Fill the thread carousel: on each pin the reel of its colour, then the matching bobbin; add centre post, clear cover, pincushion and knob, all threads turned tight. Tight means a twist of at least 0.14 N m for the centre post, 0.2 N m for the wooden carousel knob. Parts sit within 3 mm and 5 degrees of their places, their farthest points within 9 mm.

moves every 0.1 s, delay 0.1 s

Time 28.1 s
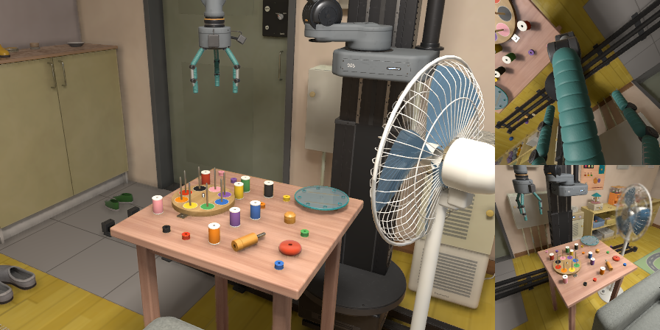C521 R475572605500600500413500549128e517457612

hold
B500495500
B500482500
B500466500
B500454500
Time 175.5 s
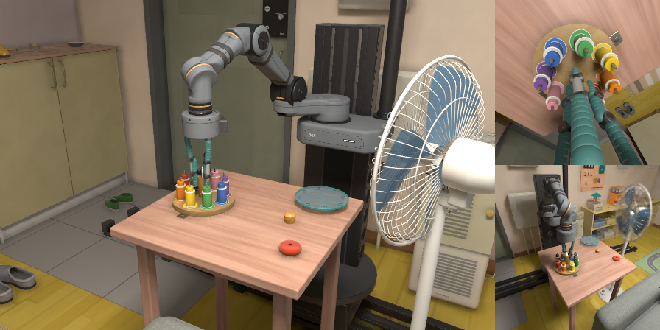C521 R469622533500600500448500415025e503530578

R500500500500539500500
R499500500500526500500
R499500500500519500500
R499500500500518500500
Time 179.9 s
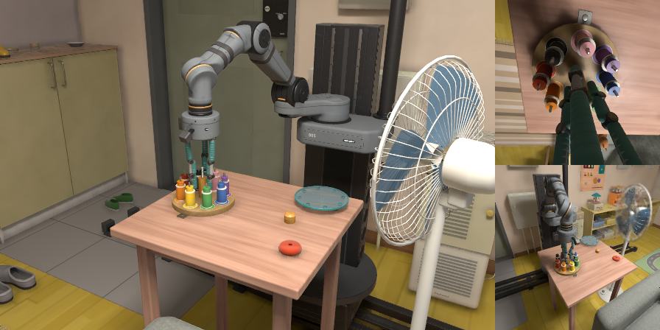C521 R469622533500600501588500547033e504528576

R500500499500446500500
R500500500500446500500
R500500501500446499500e498504504
R500500500500446499500
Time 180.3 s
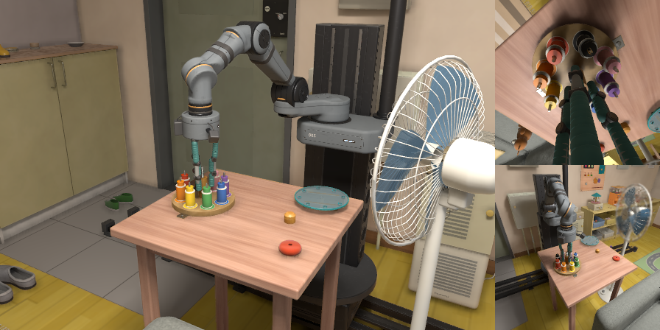C521 R469622533500600500526500597033e503528576

R500500500500446500500
R500500500500445500500
R500500500500446500500
R499500500500446500500
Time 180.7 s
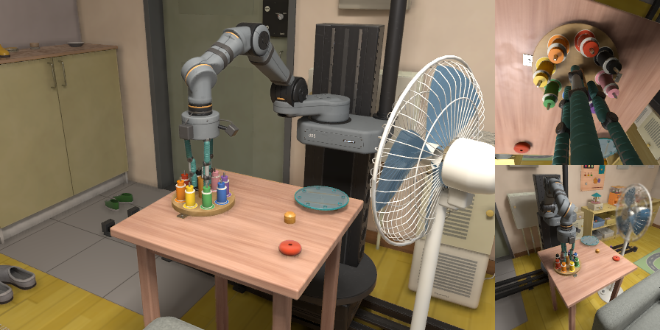C521 R469622533500600500446500584033e503530577

R500500500500445500500
R500500500500445500500
R500500500500446500500
R500500500500446500500
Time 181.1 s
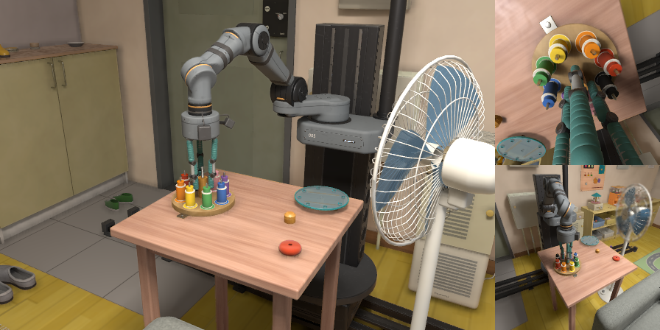C521 R469622533500600500401500517033e503530577

R500500500500446500500
R500500500500445500500e498504502
R500500500500445500500
R500500501500446500500
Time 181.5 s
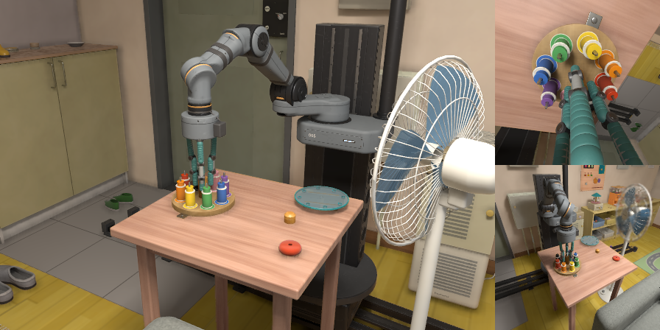C521 R469622533500600500421500439033e502530578

R500500499500446500500
R500500499500446501500
R500500500500445501500
R500500501500449500500
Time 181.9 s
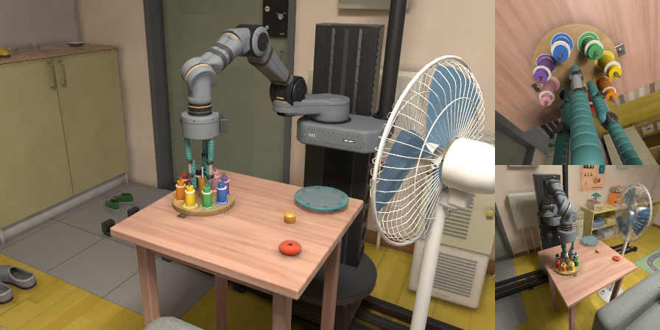C521 R469622533500600500491500400033e502531578

R500500500500469500500
R500500500500490500500
hold
hold
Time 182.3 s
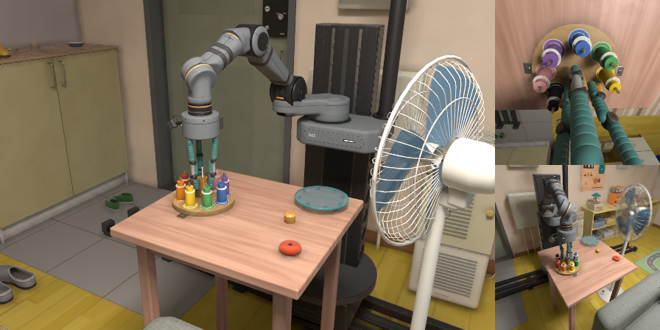C521 R469622533500600500529500404033e502530578

R500501500500500500487
hold
hold
hold
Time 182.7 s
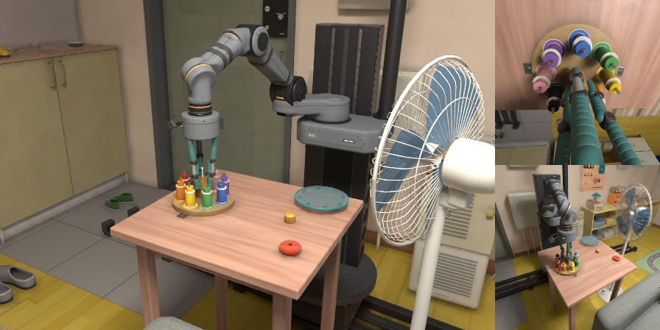C521 R469622533500600500529500404026e502531578

hold
R500499500500500500494
R500499500500504500500
R500500500500523500500
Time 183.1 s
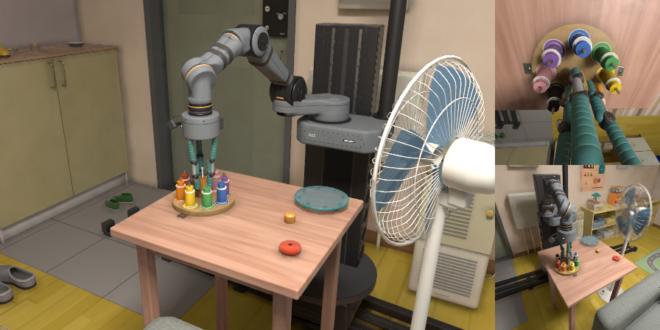C521 R469622533500600500528500404025e502531578

R500500500500543500500e499502500
R500500500500552500500
R500500500500553500500
R500500500500553499500
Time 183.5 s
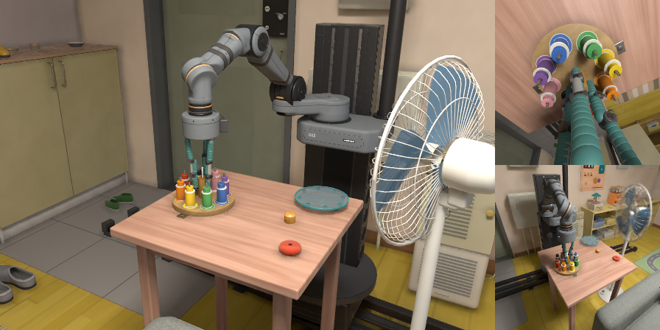C521 R469622533500600500466500406025e502531578

R500500500500554499500
R500500500500554500500
R500500500500553500500
R500500500500553499500e499502501
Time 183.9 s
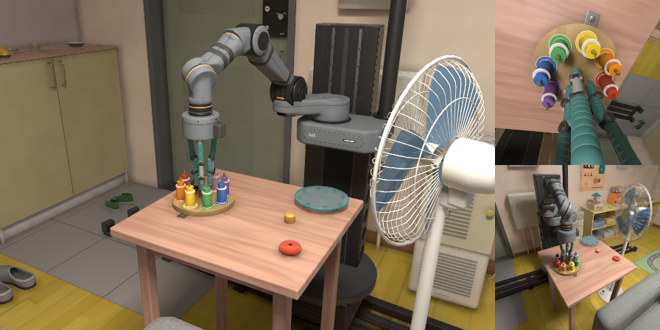C521 R469622533500600500408500460025e503530578

R500500500500553500500
R500500500500553500500
R500500500499554500500
R500500500499554500500
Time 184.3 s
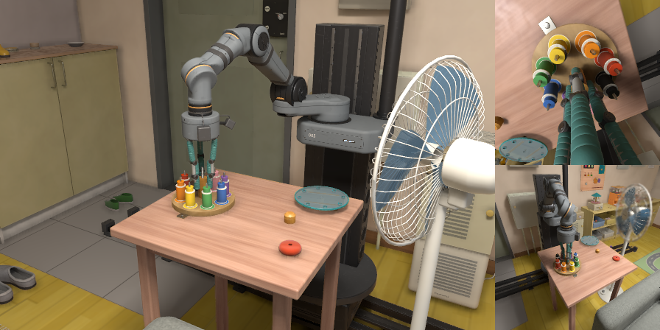C521 R469622533500600500408500539025e503530577

R500500500500554500500
R500500500500553500500
R500500500499553500500e499501502
R500500500500553500500
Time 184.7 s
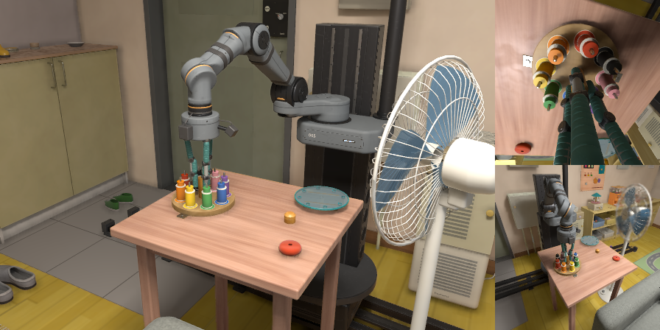C521 R469622533500600500465500594025e503529577

R500500500500553500500
R500500500500554500500
R500500500500554500500
R500500500500553500500
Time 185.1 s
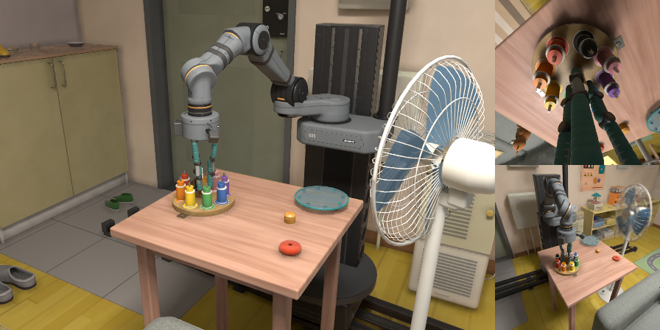C521 R469622533500600500544500590025e503529577

R500500500500550500500
R500500500500537500500
R500500500500522500500
R500500500500515500500
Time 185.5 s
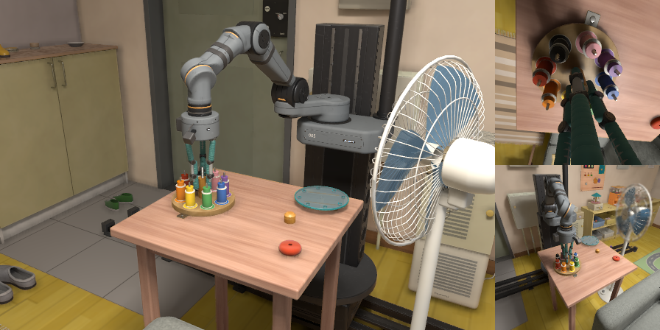C521 R469622533500600500589500546025e503529576

R500500500500514500500
R500500500500514500500
R500500500500516500500
R500500500500526500500e499501502
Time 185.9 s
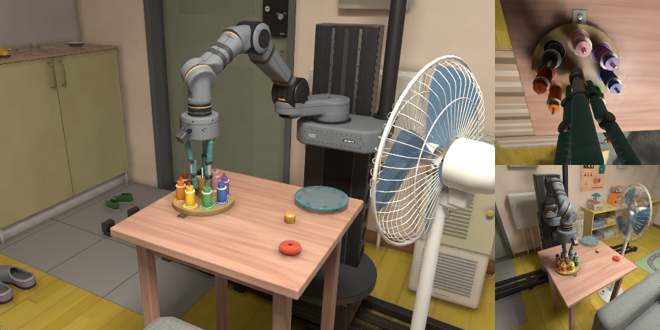C521 R469622533500600500597500525025e503528576

R500500500500536500500
R500500500500541500500
R500500500500542500500
R500500500500542500500
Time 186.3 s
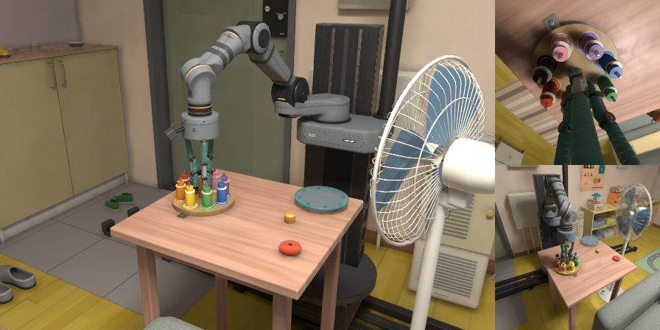C521 R469622533500600500596500471025e503528576

R500500500500539500500
R500500500500524500500
R500500500500508500500
hold
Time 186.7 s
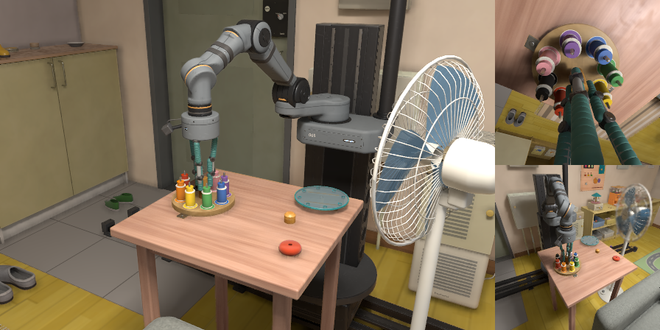C521 R469622533500600500573500432025e504527575

R500500500500500500500
R500500500500500500510
R500500500500500500509
hold
hold
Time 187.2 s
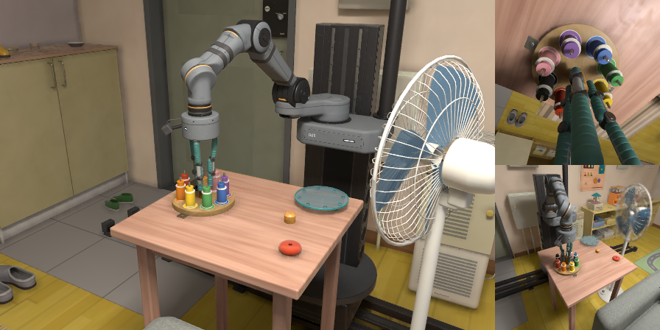C521 R469622533500600500573500432029e504527575

R500500500500496500500
R500500500500477500500
R500500500500457500500
R500500500500448500500
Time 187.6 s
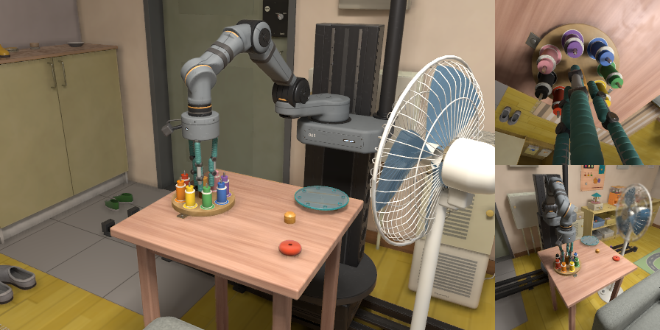C521 R469622533500600500582500443034e504527575

R500500500500446500500e499503504
R500500500500446500500
R500500500500446500500
R500500500500446500500
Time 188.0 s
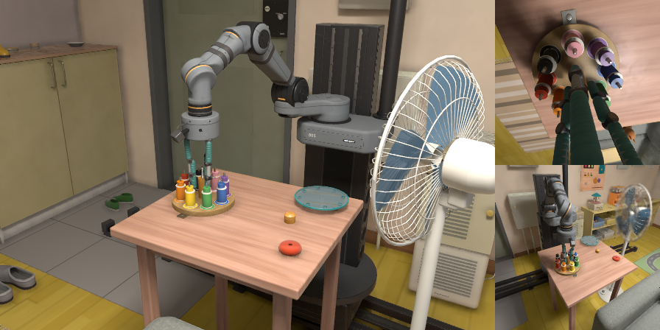C521 R469622533500600500598500520034e503529576

R500500500500446500500
R500500501500446500500
R500500500500445500500
R500500500500446500500
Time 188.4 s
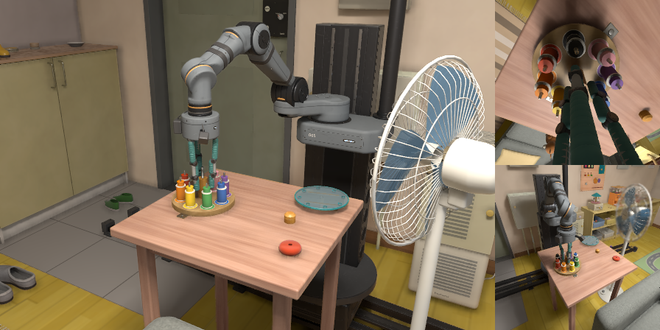C521 R469622533500600500552500586034e503529576

R500500500500446500500
R500500500500446500500e498504503
R500500500500445500500
R500500500500446500500
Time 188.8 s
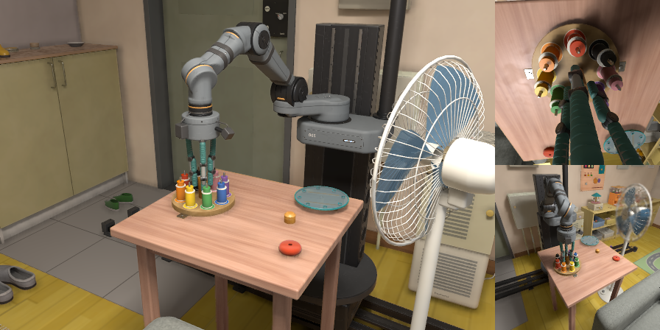C521 R469622533500600500472500596034e503529577

R500500500500446500500
R500500500500445500500
R500500500500446500500
R500500500500447500500
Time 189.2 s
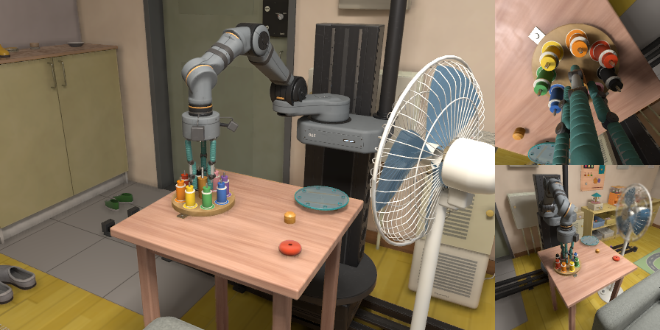C521 R469622533500600500410500544034e503530578

R500500500501446500500
R500500500501446500500
R500500500500446500500
R500500500500446500500e499504502
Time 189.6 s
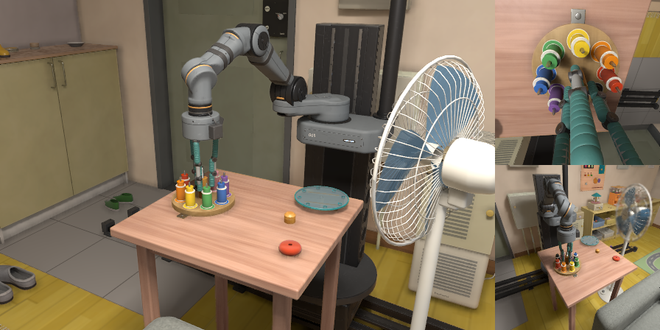C521 R469622533500600500406500465034e503530577

R500500500500446500500
R500500500500446500500
R500500500500445500500
R500500500500445500500
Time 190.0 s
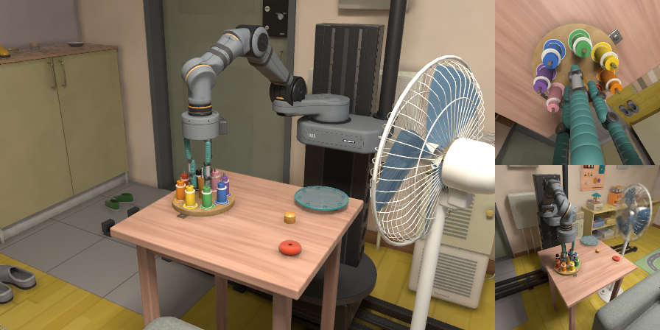C521 R469622533500600500462500407034e502531578

R500500500500450500500
R500500500500469500500
hold
hold
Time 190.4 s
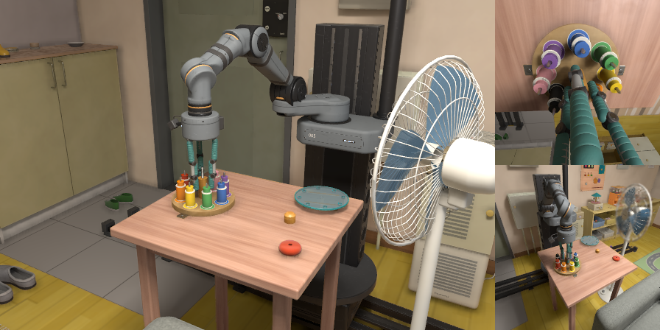C521 R469622533500600500529500404034e502531578

hold
R500500500500500500486
hold
hold
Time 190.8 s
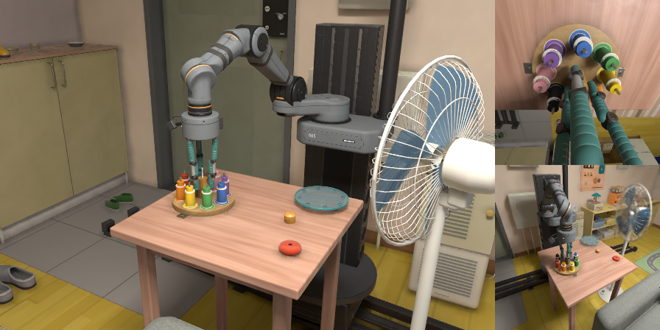C521 R469622533500600500530500405030e502531578

R500500500
hold
hold
R500500500500510500500
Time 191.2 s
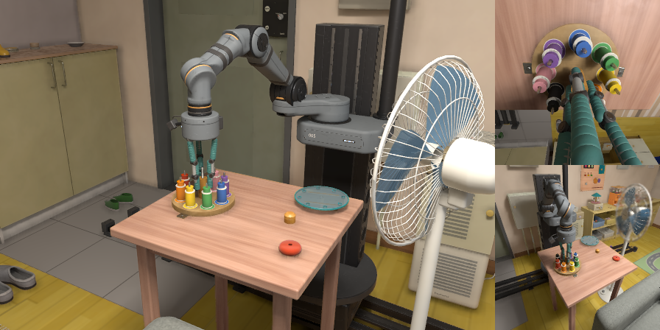C521 R469622533500600500530500405025e502531578

R500500500500528500500
R500500500500541500500
R500500500500544500500e500501502
R500500500500545500500
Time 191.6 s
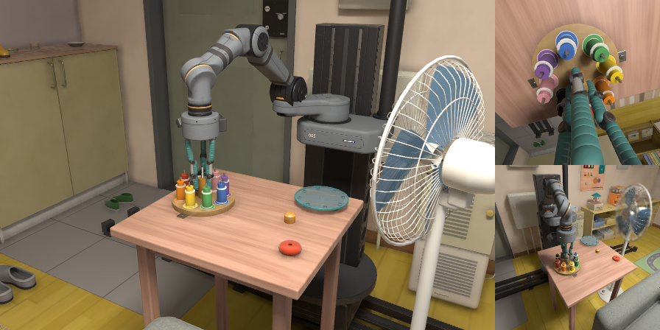C521 R469622533500600500486500401025e502531578

R500500500500545500500
R500500500500544500500
R500500500500545500500
R500500500500545500500
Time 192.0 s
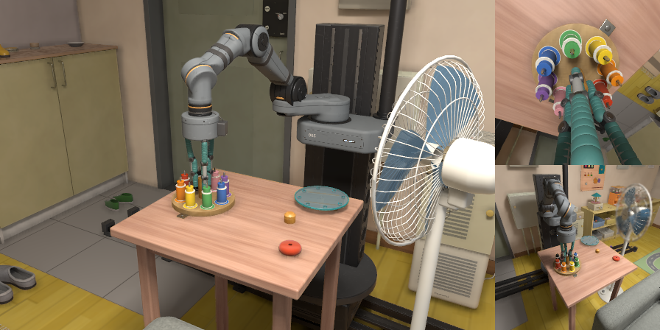C521 R469622533500600500427500432025e502531578

R500500500500545500500
R500500500500545500500
R500500500500545500500
R500500500500544499500e498503501
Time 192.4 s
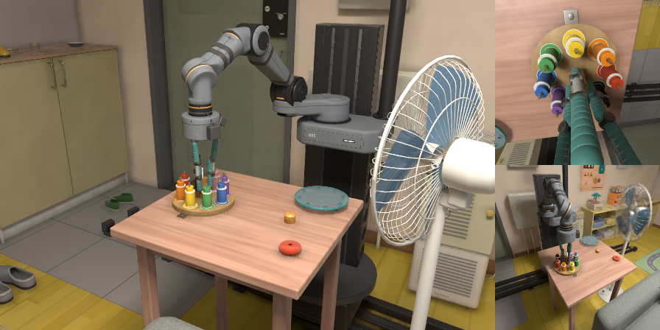C521 R469622533500600500400500494025e503530577

R500500500500544500500
R500500500500544500500
R500500500500545500500
R500500500500545500500
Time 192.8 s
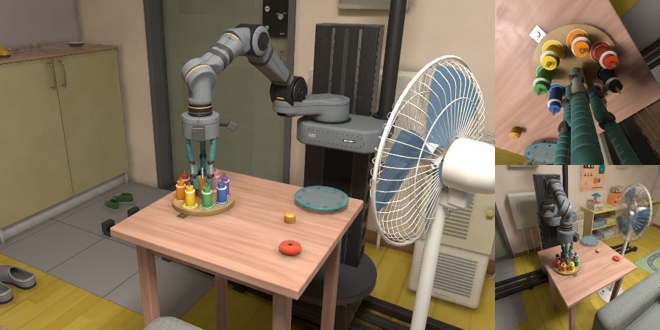C521 R469622533500600500418500557025e503530577

R500500500500545500500
R500500500500494500500
hold
hold
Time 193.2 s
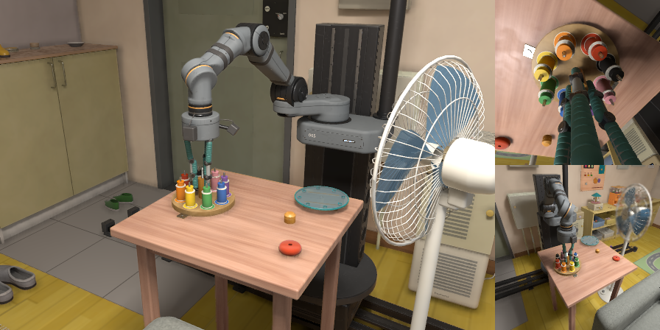C521 R469622533500600500432500574025e503530577

hold
hold
R500500500500504500490
R500500500500508500500
R500500500500511500500
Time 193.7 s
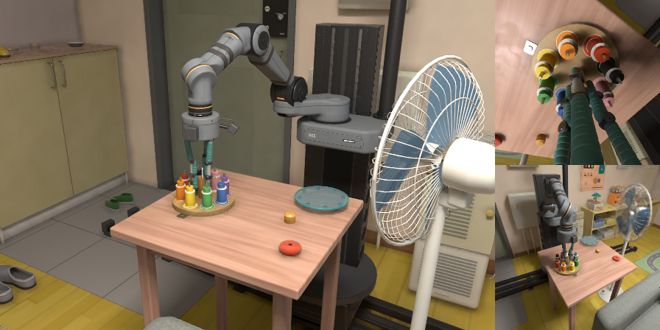C521 R469622533500600500433499574025e503530577

R500500500500510500500
R500500500500506500500
hold
hold
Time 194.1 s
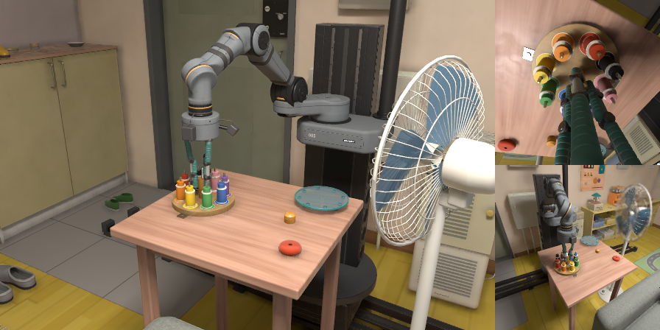C521 R469622533500600500443499582024e503530577

R500500500500503500500
R500500500500504500500
hold
hold
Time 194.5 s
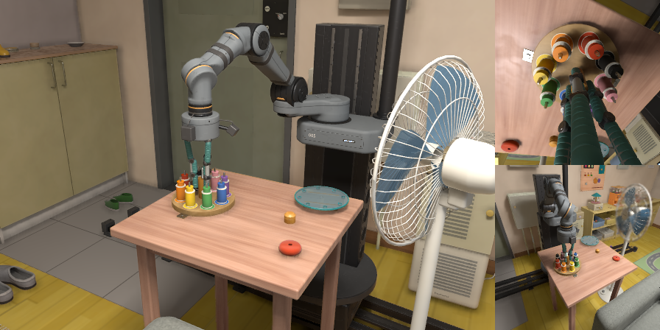C521 R469622533500600500445499584024e503530577

R500500500500503500500
R500500500500504500500
hold
hold
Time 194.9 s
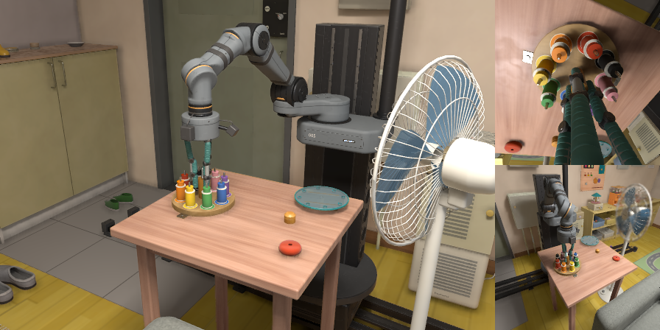C521 R469622533500600500448499585024e503530577

R500500500500502500500
R500500500500504500500
hold
hold
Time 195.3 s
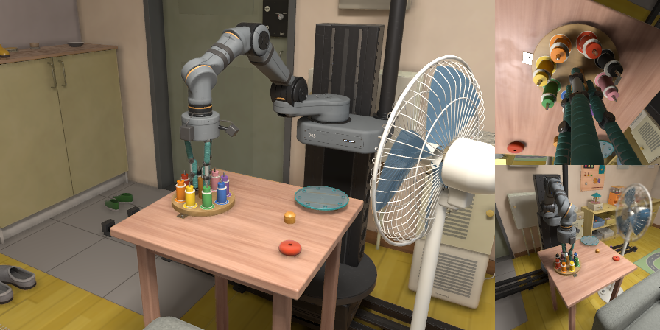C521 R469622533500600500450499586024e503529577

R500500500500502500515
hold
hold
hold
